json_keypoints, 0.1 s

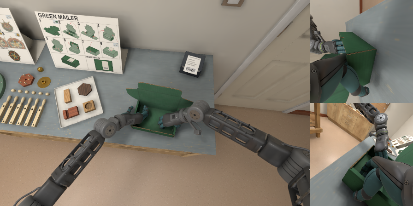R 387 -76 837, -6 -1 -100, 2 100 -1, 52, tips 16 10 124, 21 78 125, 5 76 123, -12 74 122. L 479 90 852, 82 -10 -57, 21 97 13, 50, tips 16 -14 125, 21 -79 125, 4 -79 125, -13 -80 122. Base. Head 0 69. Camera 216 0 1618, 36 0 -93, 0 -100 0
{"right": {"points": [394.1, -74.6, 956.3, 386.1, -112.2, 837.0, 387.9, -39.9, 836.1], "thumb": [15.8, 9.7, 124.4], "index": [21.0, 78.2, 124.6], "middle": [4.5, 75.8, 123.5], "ring": [-12.4, 73.6, 121.8]}, "left": {"points": [380.8, 102.2, 919.6, 486.5, 123.9, 856.3, 471.3, 55.7, 846.9], "thumb": [15.5, -13.7, 124.5], "index": [21.4, -78.8, 125.1], "middle": [3.6, -79.5, 124.9], "ring": [-12.7, -79.9, 121.6]}, "base": [0.0, 0.0, 0.000], "head": [-0.001, 1.200]}

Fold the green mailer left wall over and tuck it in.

{"right": {"points": [390.9, -74.5, 945.2, 382.2, -109.2, 827.1, 383.6, -52.3, 824.1], "thumb": [15.8, 21.7, 123.9], "index": [21.0, 74.7, 125.1], "middle": [4.0, 76.8, 125.0], "ring": [-12.5, 76.6, 121.8]}, "left": {"points": [379.7, 102.3, 928.0, 488.2, 135.8, 866.4, 467.6, 43.7, 853.8], "thumb": [15.0, 2.3, 124.5], "index": [21.4, -96.8, 125.1], "middle": [3.6, -97.0, 124.9], "ring": [-12.7, -95.9, 121.6]}, "head": [0.002, 1.199]}
